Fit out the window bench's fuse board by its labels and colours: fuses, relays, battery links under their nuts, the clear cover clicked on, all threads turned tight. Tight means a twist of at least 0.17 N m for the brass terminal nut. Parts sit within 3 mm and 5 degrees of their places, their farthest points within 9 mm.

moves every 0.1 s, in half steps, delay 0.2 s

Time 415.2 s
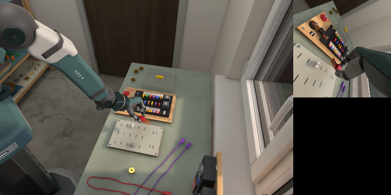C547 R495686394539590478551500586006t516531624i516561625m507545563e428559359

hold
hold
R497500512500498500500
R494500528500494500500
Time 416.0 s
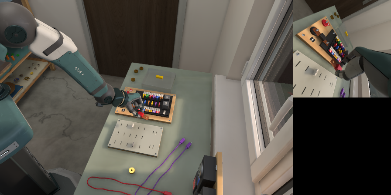C547 R494685402540589480546500589006t516531624i516561625m507545563e426560363

R477498601500484500500
R477498603500484500500
R479500598500486500500
R481500588502488501500
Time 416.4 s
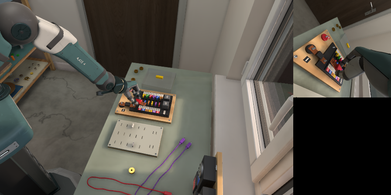C547 R490685422542589484535500594006t516531624i516561625m507545563e423564371

R484500565501490498500
R489498541501494498500
R493498521
hold
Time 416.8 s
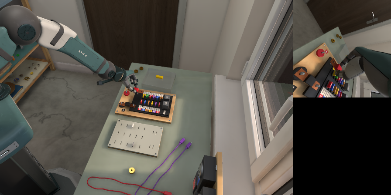C547 R487686440543589488526500596006t516531624i516561625m507545563e420569378

R499500502500500500500
hold
R497500501
R493506506501498498500
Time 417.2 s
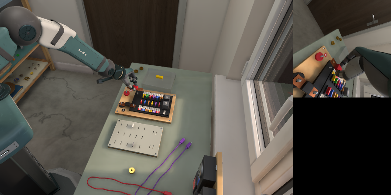C547 R486686443543590489525500597006t516531624i516561625m507545563e419570379

R487516510501496498500
R480528515501496498500
R476536520501494498500
R482532516
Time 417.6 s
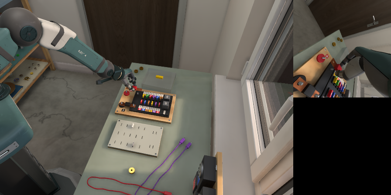C547 R484688444544589490524499597006t516531624i516561625m507545563e419571380

R491524505500498500500
R497510501
hold
hold
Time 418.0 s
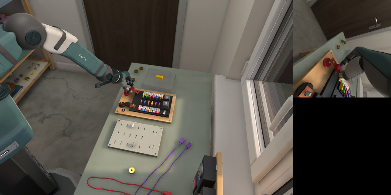C547 R482694446545589491521499598006t516531624i516561625m507545563e419576383

hold
R500502500
R500506500499498497500
R500508500
R500508500
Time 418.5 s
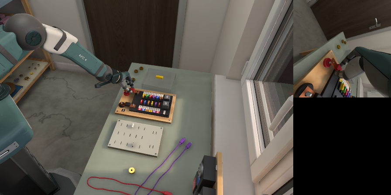C547 R482694447545589491521499598006t516531624i516561625m507545563e419576383

hold
R498502499
hold
hold
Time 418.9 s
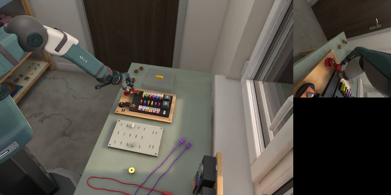C547 R482696447546588491520499598006t516531624i516561625m507545563e419577383

R500506500
R500510500
R500512500
R498510499
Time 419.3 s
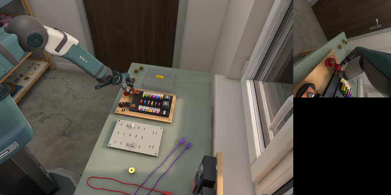C547 R482696447546589491520499598006t516531624i516561625m507545563e419578383

R498506499
hold
hold
Rt500507498i501494498
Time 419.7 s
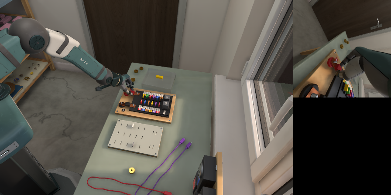C547 R481699447546589491520499598006t516531624i516561625m507545563e419580384

Rt501500500i500499500
Rt500498500i500502500
Rt500496500i500504500
Rt500496500
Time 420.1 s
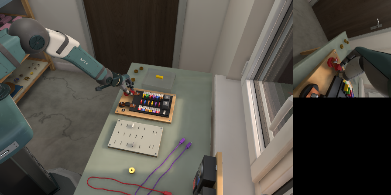C547 R481699447546589491520499598008t516530625i516562626m507545563e419580384

hold
Rt500499500m500499505
R500500500i500501500m500498507
Rm500498508
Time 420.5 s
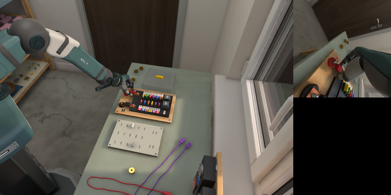C547 R481699447546589491520499598014t515527625i516566625m507545563e419580384

Rm499500504
R500494500m499501504
R500486500m500500502
R500470500m500500502
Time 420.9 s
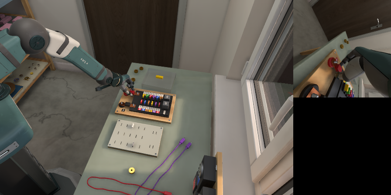C547 R481699447546589491520499598013t515527625i516567625m506543571e419580384

R500450500m500500502
R498444499
R500454500m500501501
R500472500
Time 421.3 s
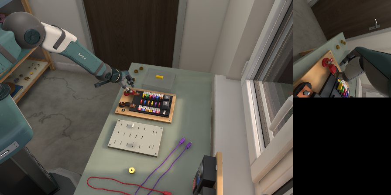C547 R482691447546588492520499598013t515527625i516567625m506543573e418575383

R500486500
hold
hold
hold
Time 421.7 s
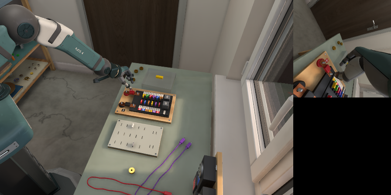C547 R481686447546589492520499598014t515527625i516567625m506544574e417569381

R501500483500506504500t500496500i500504500
R502500466501512507500
R504498447503518512500
R505498430504524515500
R506498422505530518500t500499500
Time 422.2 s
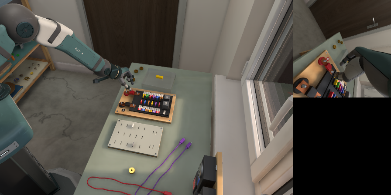C547 R481686443543590490524499597017t515524625i516569625m506544574e417568380

R508498418507532518500
R506498417508532517500
R505498419508532517500
R506498422509534515500
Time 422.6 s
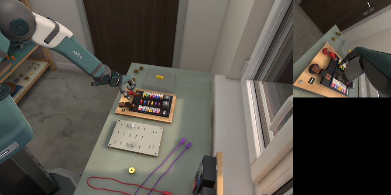C547 R482686428529595487544499590020t515523625i516571625m506544574e420562374

R508498423509534515500
R507498424510534513500
R504498425510534511500
R504498425510534511500
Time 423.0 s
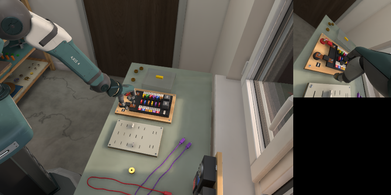C547 R482685411515598488564499576020t515522625i516571625m506544574e422557366

R506500426511534509500
R505500428511534509500
R503500427512534507500
R503498429515534506500
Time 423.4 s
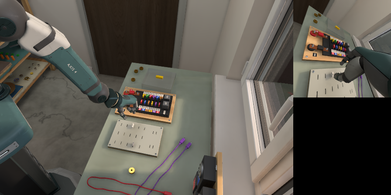C547 R482685396505600495582499558020t515522625i516571625m506544574e424554359

R503498429515534506500
R503500429515534506500
R503500427513534506500
R503500427514534504500
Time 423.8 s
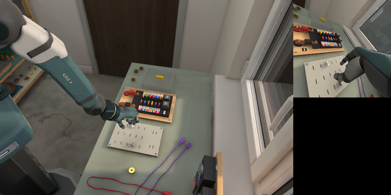C547 R482685382499600505594499535020t515522625i516571625m506544574e426552352

R501500428514536502500
R499500428514536502500
R501500428515534500500
R501500428516534498500
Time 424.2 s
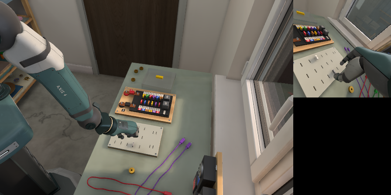C547 R483685367499599516600500509020t515522625i516571625m506544574e428550344

R500500426514534497500
R500500426514534497500
R497500427514534497500
R496502429515532496500
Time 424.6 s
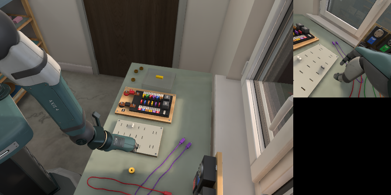C547 R483685353505596527599499483020t515522625i516571625m506544574e430550336

R498502434513530495500
R499502443511524496500
R500500456508518497500
R500500476503510497500
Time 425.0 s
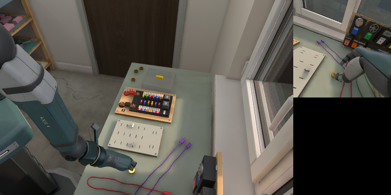C547 R483685339516592535592500460020t515522625i516571625m506544574e432551328

hold
R499500497
hold
R500502500
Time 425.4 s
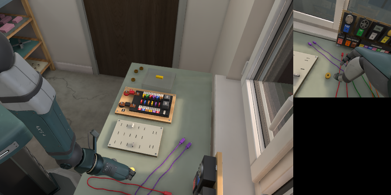C547 R483685333520591537588500452020t515522625i516571625m506544574e432552324

R502510505
R506524516500498500500
R512546527500494500500
R514564537500492500500
R512568532500492500500
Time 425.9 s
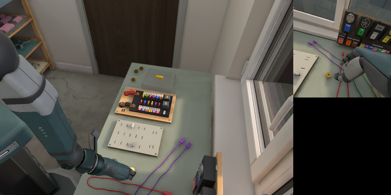C547 R484689335520591538589500454020t515522625i516571625m506544574e436557326

R506560520
R503544508500498500500
R501526503
R500512500
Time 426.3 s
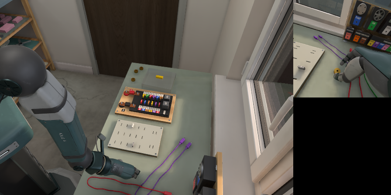C547 R486701341518591538591500458020t515522625i516571625m506544574e441567329

hold
hold
Rt500506500i500495500
hold
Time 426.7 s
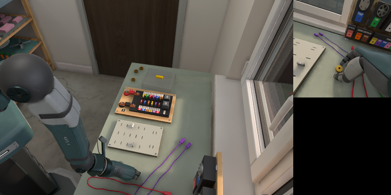C547 R486705341518591538591500458020t515522625i516571625m506544574e442571329

R499500502i500495500
Rt500505500i500495500
R500500500t500505500i500495500
Ri500495500
